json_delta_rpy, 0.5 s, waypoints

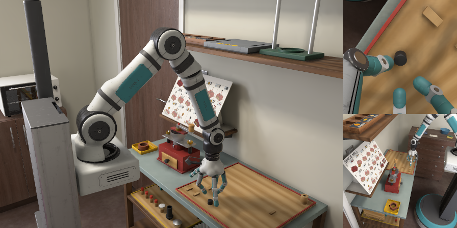R 500 -59 79, 0 0 -100, 99 -14 0, 37, tips 0 -26 146, 113 -36 129, 15 21 147, -16 21 146, -112 -36 130. Camera -193 -948 818, 46 82 -34, 87 -49 0

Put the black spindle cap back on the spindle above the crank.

{"arm": {"position": {"x": 0.8, "y": 0.7, "z": -53.1}, "thumb": {"thumb_x": 0.0, "thumb_y": -0.1, "thumb_z": 0.0}, "index": {"index_x": -0.4, "index_y": 0.4, "index_z": 0.5}, "middle": {"middle_x": -0.1, "middle_y": -0.3, "middle_z": -0.5}, "ring": {"ring_x": 0.6, "ring_y": -0.4, "ring_z": 0.1}, "little": {"little_x": -2.3, "little_y": -1.0, "little_z": -2.4}}}
